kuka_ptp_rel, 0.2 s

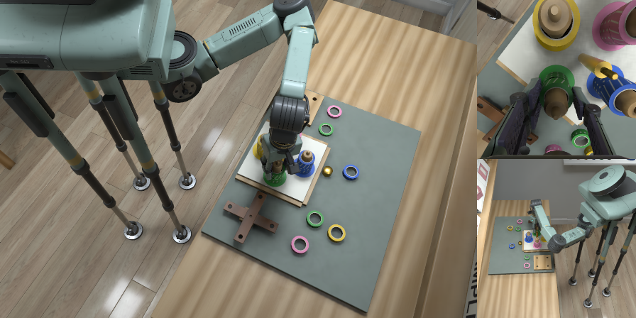R joints -27 109 73 124 65 93 -30, 508 -235 949, 0 0 -100, 94 34 0, 43. Torso joints 618. Base. Camera 419 -686 1819, -2 48 -88, 100 3 0

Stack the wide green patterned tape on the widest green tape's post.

GRIP(57.4)
